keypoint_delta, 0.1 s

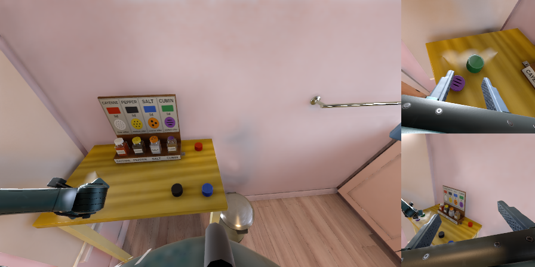R 281 77 159, -67 7 74, 70 -28 66, 110. L -417 472 238, -68 65 35, 46 0 89, 55. Base. Camera 1445, 0 62 79, 100 0 0

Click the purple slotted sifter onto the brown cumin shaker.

R500500500 L498510485496500496500500494 B500500500
